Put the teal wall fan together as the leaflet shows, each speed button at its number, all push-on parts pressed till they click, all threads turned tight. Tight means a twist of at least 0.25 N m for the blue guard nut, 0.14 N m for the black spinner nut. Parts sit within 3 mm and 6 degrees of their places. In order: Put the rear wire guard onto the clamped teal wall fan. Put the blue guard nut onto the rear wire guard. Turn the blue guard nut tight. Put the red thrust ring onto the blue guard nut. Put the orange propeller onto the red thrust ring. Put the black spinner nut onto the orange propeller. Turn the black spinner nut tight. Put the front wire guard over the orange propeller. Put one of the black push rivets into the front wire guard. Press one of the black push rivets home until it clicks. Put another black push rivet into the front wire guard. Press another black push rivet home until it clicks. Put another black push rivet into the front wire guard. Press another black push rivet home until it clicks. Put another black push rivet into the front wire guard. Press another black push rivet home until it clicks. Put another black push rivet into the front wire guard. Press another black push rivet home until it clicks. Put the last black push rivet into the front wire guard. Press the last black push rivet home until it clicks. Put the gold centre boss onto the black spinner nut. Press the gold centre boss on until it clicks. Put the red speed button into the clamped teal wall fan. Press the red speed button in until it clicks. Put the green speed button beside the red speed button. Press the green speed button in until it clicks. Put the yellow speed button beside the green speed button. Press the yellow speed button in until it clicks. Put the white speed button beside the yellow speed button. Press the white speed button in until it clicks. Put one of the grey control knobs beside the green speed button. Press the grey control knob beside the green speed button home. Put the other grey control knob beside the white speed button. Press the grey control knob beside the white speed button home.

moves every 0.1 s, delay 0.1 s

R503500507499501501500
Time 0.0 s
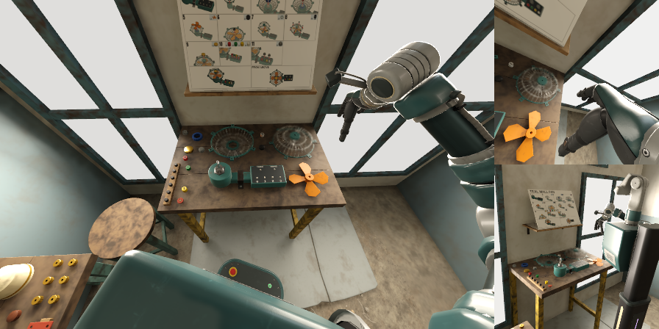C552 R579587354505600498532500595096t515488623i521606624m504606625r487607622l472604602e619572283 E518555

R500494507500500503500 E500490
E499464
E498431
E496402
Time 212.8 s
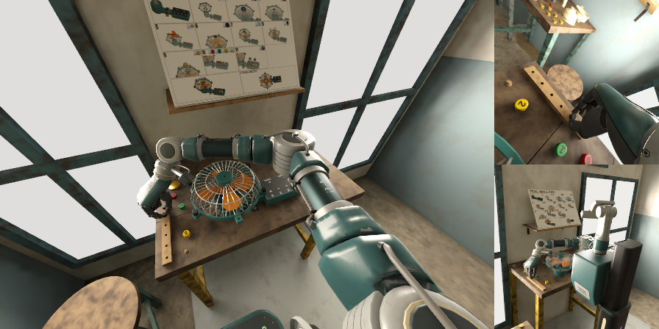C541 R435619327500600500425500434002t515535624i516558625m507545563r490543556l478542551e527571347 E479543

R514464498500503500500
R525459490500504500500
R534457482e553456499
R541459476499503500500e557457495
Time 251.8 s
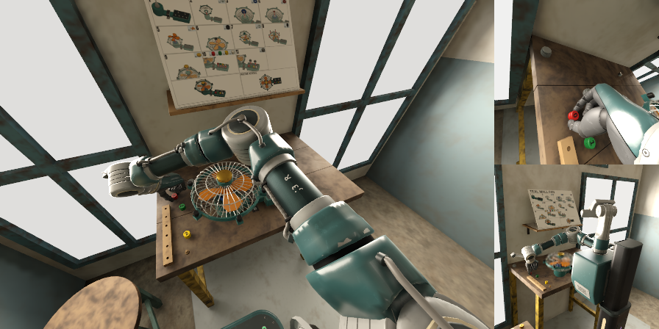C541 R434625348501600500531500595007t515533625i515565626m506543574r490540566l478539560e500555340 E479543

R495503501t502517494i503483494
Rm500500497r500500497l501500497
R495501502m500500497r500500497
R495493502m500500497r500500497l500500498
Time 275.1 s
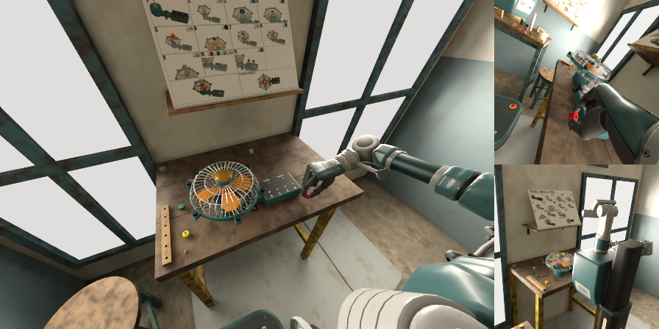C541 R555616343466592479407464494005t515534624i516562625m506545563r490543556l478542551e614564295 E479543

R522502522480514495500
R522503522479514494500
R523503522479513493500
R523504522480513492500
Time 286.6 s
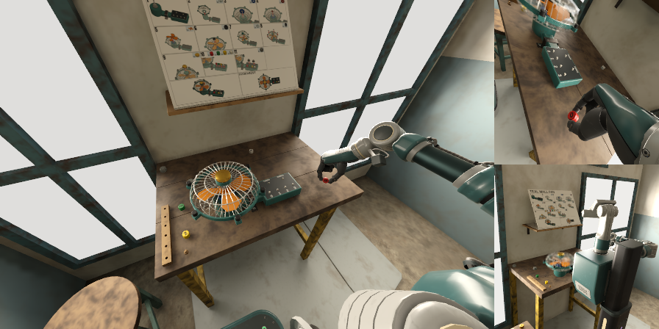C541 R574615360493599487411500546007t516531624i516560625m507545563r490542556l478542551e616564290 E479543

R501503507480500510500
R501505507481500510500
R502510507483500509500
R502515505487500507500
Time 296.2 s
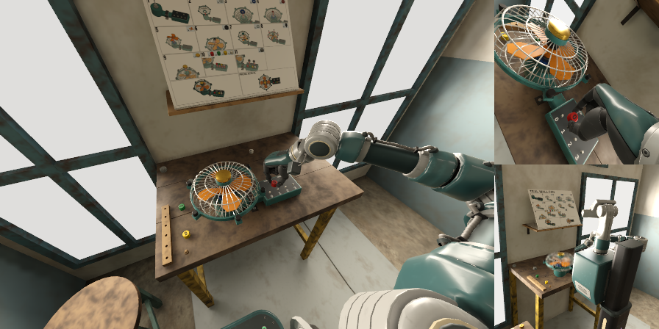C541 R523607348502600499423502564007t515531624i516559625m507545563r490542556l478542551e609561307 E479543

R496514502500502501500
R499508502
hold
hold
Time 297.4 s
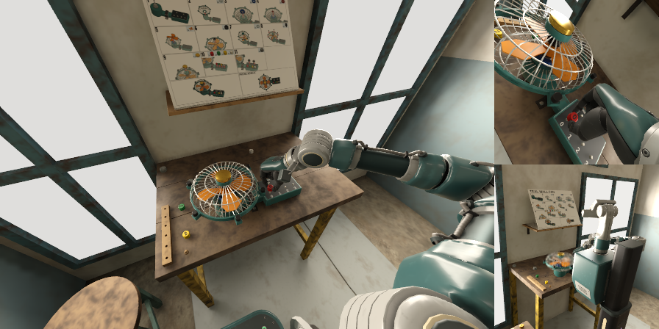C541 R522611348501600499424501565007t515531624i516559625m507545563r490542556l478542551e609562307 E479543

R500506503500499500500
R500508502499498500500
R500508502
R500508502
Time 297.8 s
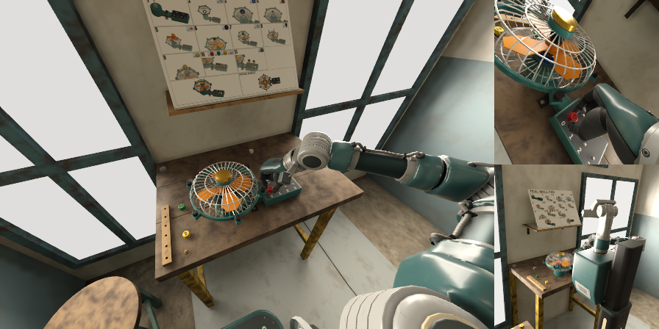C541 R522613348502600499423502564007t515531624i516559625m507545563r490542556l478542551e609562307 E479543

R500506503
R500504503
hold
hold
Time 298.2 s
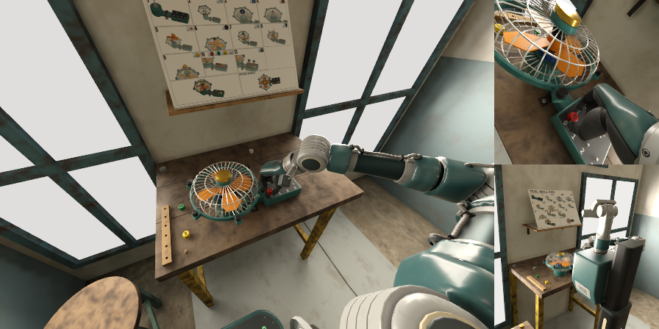C541 R521615348501600499423502564007t515531624i516559625m507545563r490542556l478542551e608562308 E479543

hold
Rt501509498i501492498
R500500503t499500500i500499500
Rt500499500i500501500
Rt500499500i500501500
Rt501498500i500502500
Ri500503500
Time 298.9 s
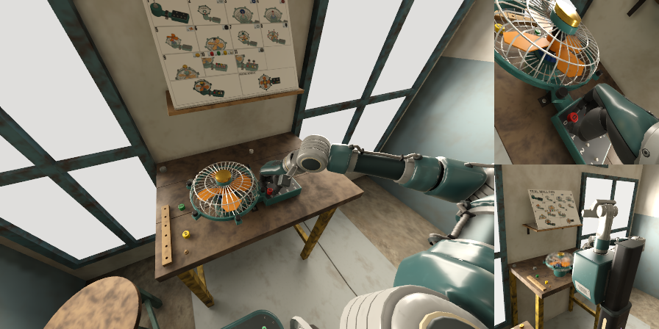C541 R522615348501600499423502564010t514528624i515562626m507545563r490542556l478542551e608562308 E479543

Rt500497500
Rt500499500i500504500m500500502r500499502l500499501
Rm500499507r500499506l500499503
Rm499500506l501497504
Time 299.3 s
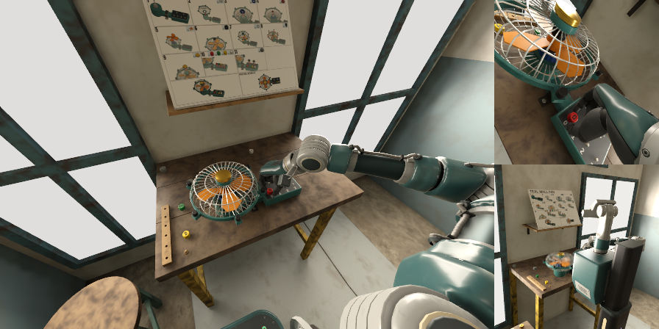C541 R522615348501600499423502564014t515526624i516565626m507545564r490541557l478541552e608562308 E479543

R500498503m499500503l501499505
R500495503m500500502r500500502
R499491503m500500502r500500502l500500503
R499489503m500500502r500500502
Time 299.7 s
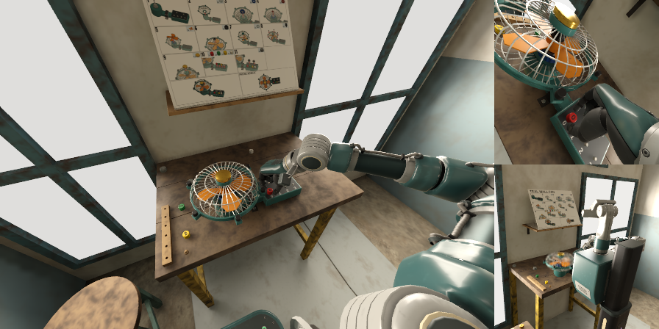C541 R522613348502600499423502564015t515526624i516567626m506544570r490541563l478539557e608562308 E479543

R495491506m500500502r500500502l500500502
R489496511m500500502r500500502
R487501513i499500500m500500502l501500501
R492503509m500500502
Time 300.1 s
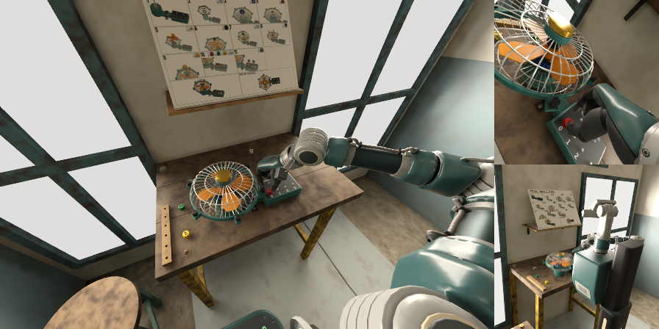C541 R518611350502600499423502564015t515526624i515567626m506544572r490541565l478539559e606561312 E479543

R498505504
R500507502m500500501
R500510503m500500501r500499500
R500513503
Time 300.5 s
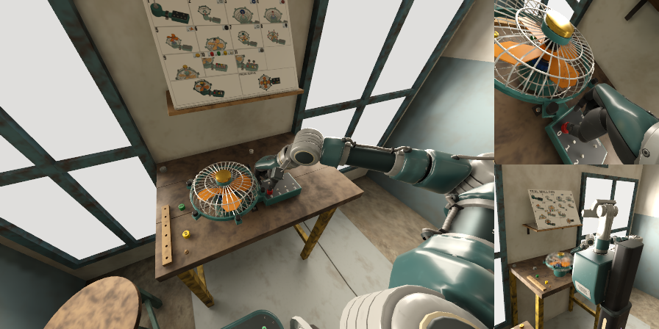C541 R517612351501600499423501564014t515526624i515567626m507544574r490541566l479539560e605562313 E479543

R501514503
R501515503
R501510503
R501502503
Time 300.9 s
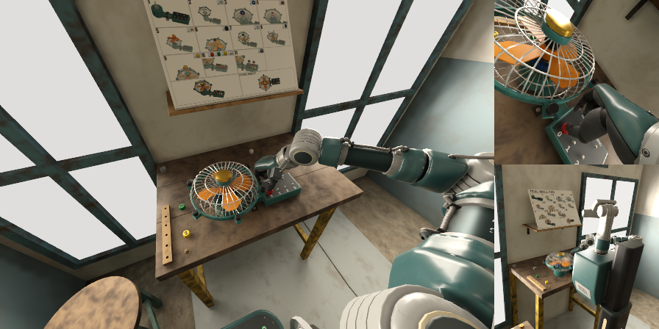C540 R517613352502600499423502564016t515525624i515567626m507544574r490540566l479539560e605562314 E479543

R502498502t500502501
R501497502
hold
hold
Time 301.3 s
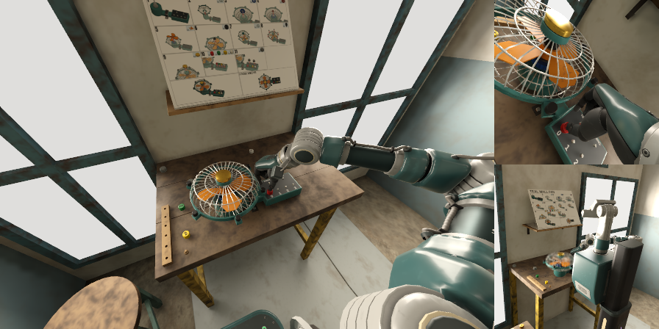C541 R518612351502600498423502564014t515527625i515567626m507544574r490540566l479539560e605562312 E479543

hold
R501488503500499501500t500496500i500504500
R502475504500496500500
R503462507501489500500
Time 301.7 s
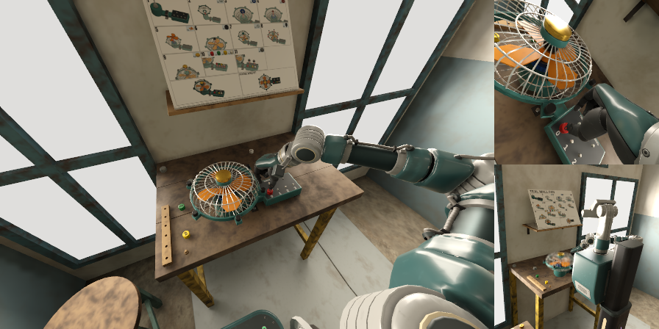C541 R518609351501600499422501563017t515525625i515569626m507544574r490540566l479539560e606562312 E479543

R503456510502481500500
R497454510502474500500
R488457507502470499500e508489485
R475462502502469498500
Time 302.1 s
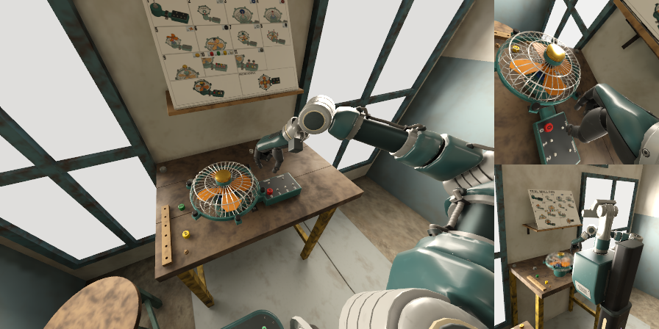C541 R517590354502600503406501534020t515523625i515571626m507544574r490540566l479539560e603557315 E479543

R464467497502469497500
R455475492501469496500
R451480490501470496500
R449485488501472495500e479478514
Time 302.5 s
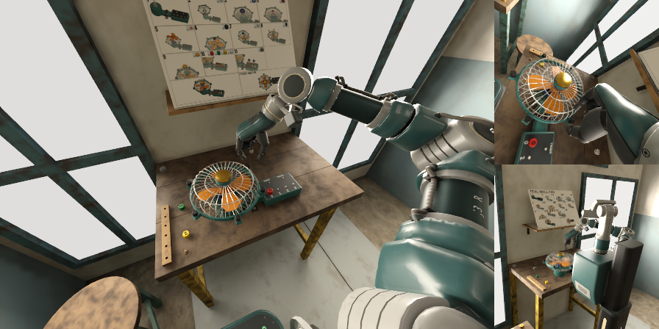C541 R501579350505600507400506492020t515523625i515571626m507544574r490540566l479539560e589551329 E479543

R448488487501473495500
R446491488500473495500
R445495488499473495500
R446501488499473494500e461480512
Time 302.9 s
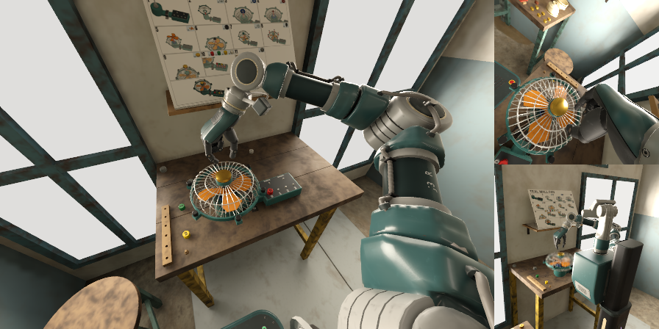C541 R481577343510599510412513455020t515523625i515571626m507544574r490540566l479539560e567546341 E479543

R447507487499473494500e460481509
R448513489498474494500e458485507
R449519490497474494500e456490505
R451525494496475494500e455494502
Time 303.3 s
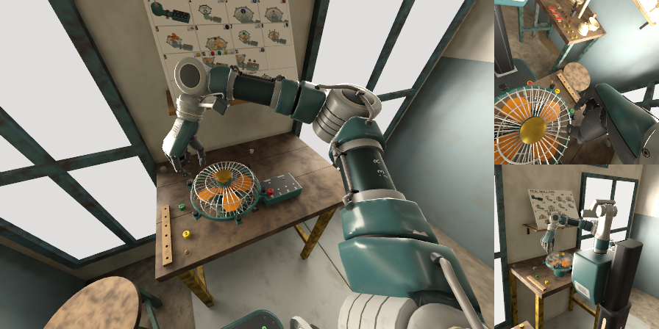C541 R464581337514598513433519428020t515523625i515571626m507544574r490540566l479539560e547546346 E479543

R453530497496476495500e456497499
R457536504495477496500
R462540511494478499500
R472545523493481502500
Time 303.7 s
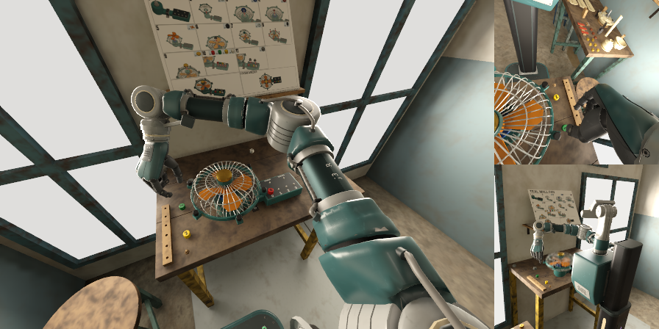C541 R449594331517598512467517407020t515523625i515571626m507544574r490540566l479539560e522551346 E479543

R481548534492485506500e496517501
R491545543492490508500e512516503
R498540548493495509500e521511506
R502532547495501507500
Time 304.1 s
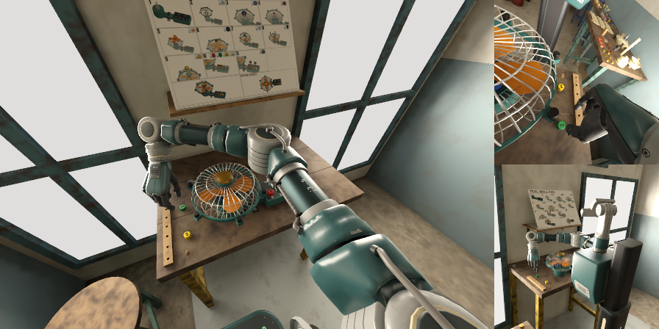C541 R444613335506600504495505400020t515523625i515571626m507544574r490540566l479539560e511565344 E479543

R501522543497505505500
R499512538
hold
hold
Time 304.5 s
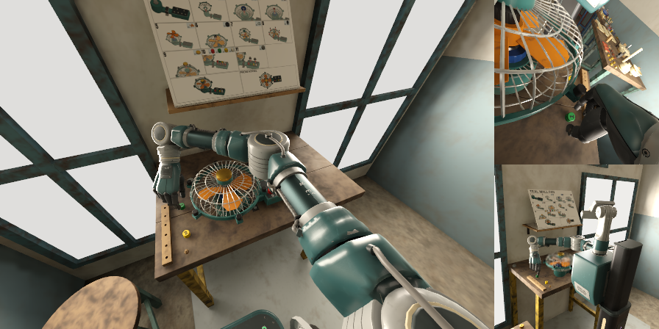C541 R445619338500600500501500400020t515523625i515571626m507544574r490540566l479539560e511570344 E479543

hold
R496506530
R495509529500509499500
R495513529
R495515530500509498500t500506500i500496500
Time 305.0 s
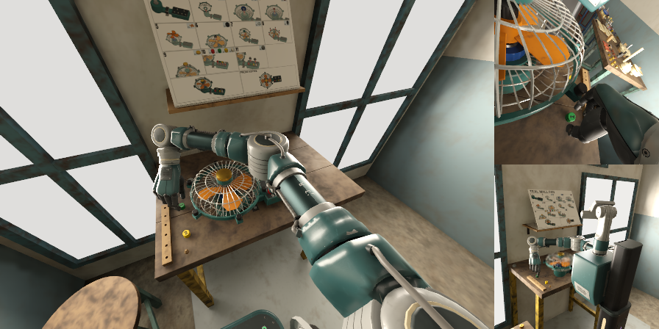C541 R445620338500600499502499400020t515523625i515571626m507544574r490540566l479539560e511571344 E479543

R496514531t500508500i500493500
R497511531t500508500
R498507532501510499500t500506499i500493499
Rt500506500i501493500
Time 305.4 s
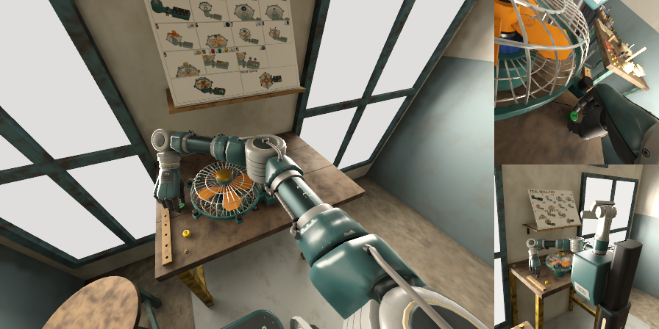C541 R445623337500600499503499400009t515531625i515565626m507544574r490540566l479539560e510573343 E479543

R497504533t500502499i500498499
Rt501508497i501492497m500500499r500500499l500500499
Rt501515495i502486495m500500497r500500497l500500497
Rt502518494i503483494l501500497
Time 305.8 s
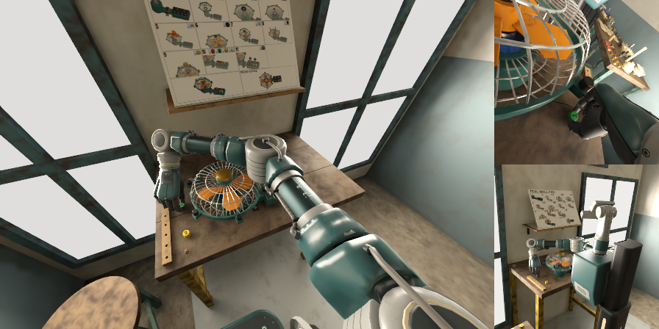C541 R445623337500600499503499400006t515533624i515562625m507544573r490540564l479539558e510573343 E479543

Rm500500497r500500497
Rm500500497r500500497l501501498
R497503532t501510497i501491497m500500497l500500498
R497495531500509499500t501507498i501493498m500500497r500500497l500500498
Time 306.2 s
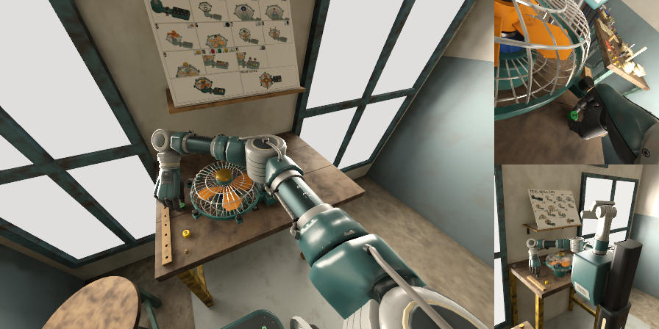C541 R445623337500600499503499400005t515533624i515562625m507544569r490540561l479540555e510573343 E479543

R496485528500508498500m500500497r500501497l500500498
R495474518501504497500m500500497l500501498e524469509
R495467505501500495500m500500497r500501498l500501498
R497460494500496493500
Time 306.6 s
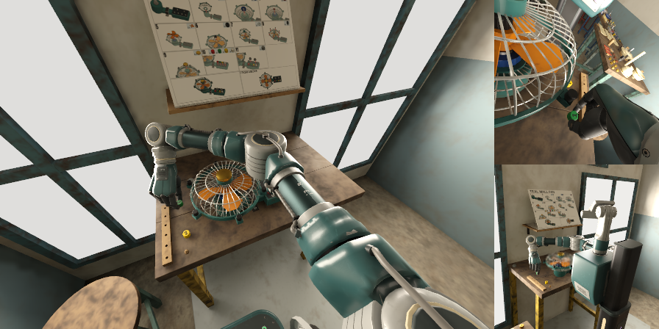C541 R445615334502600500507500400006t515533624i515563625m507544566r490541558l478540553e509570343 E479543

R503457488500494492500e517459505
R512451490500495494500m500500499r500502499l500501499e529456507
R522449495499498497500t501509498i501491498e541459509
R533448503499501501500t501511497i501489497m500501499e555460510
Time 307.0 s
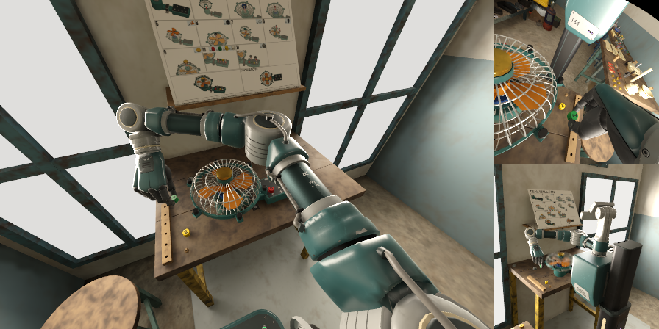C541 R452593324511599502521499402006t515533624i515563625m507544564r490542557l478541551e512557344 E479543

R542454510499503502500t501513496i502487496e566464508
R551462516499504503500t501514495i502486495r500501499e575470505
R555471520499505503500t502516495i503484495e581476500
R559482523499505503500t502517494i503484494e584483495
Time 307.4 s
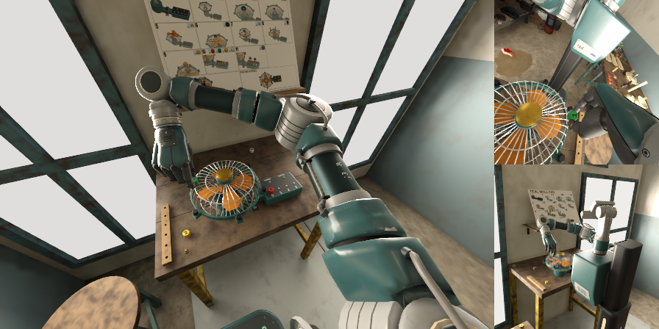C541 R471578327508600501519500402006t515533624i515562625m507545563r490543556l478541551e528551347 E479543

R560490525499504503500m500500499e582490490
R559501528499504502500e582494484
R558509530499505502500e581490477
R556519531499506502500t502514496i502486496e581493471
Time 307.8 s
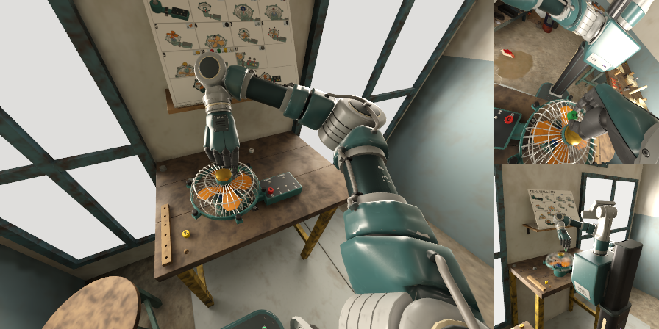C541 R496576335505600500514500401005t515533624i516562625m507545562r490543556l478541551e553551346 E479543

R553527531499506503500t502515495i502485495e576499468
R548537531499506502500t502516495i502484495e569508467
R543543532499506502500e563511466
R537548530499506501500e556513467
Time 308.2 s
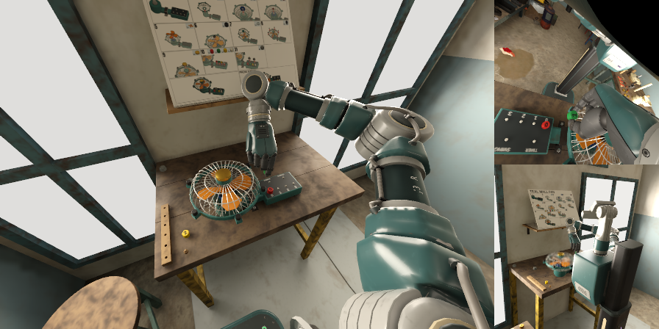C541 R520592345501600499507499400005t515534624i515562625m507545562r490543556l478541551e575557338 E479543

R531548527500506501500e550510468
R520540521
R510530516
R504516513
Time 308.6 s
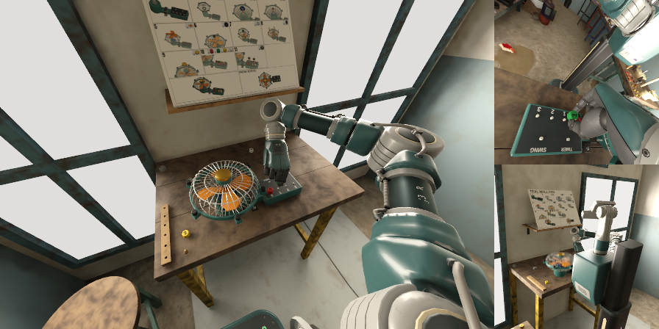C541 R529607350501600499504499400005t515534624i515562625m507545562r490543556l478541551e580562336 E479543

Rt502511497i502488497
R502501511t501506498i501493498
Rm500500501
hold
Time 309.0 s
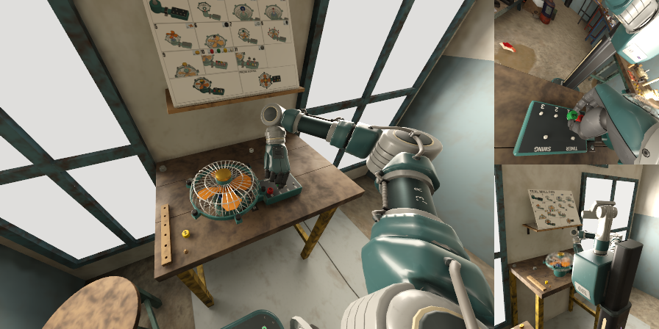C541 R529610351501600499504499400006t515533624i515562626m507545562r490543556l478541551e580563336 E479543

R501502510t501508498
R500503510
R500505509
R500505510
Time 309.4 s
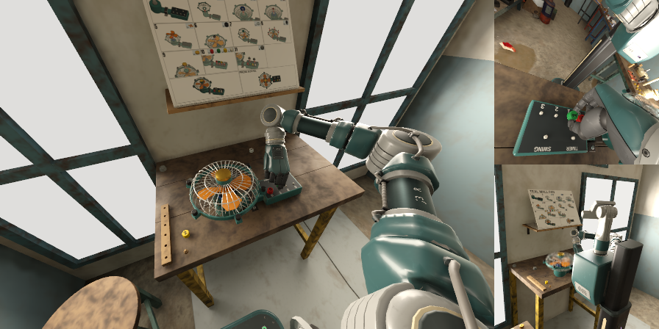C541 R529610350501600499504499400006t515533624i515563625m507545563r490543556l478541551e580564336 E479543

R501503510
Rt501507498r500499501
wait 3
R501501510
R500501509
hold
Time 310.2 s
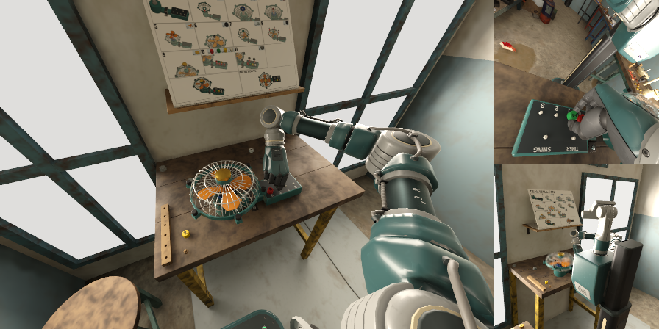C541 R529611350501600499504499400006t516533624i515563625m507545563r490542557l478541551e580564336 E479543

hold
hold
R502501511
R503501511
hold
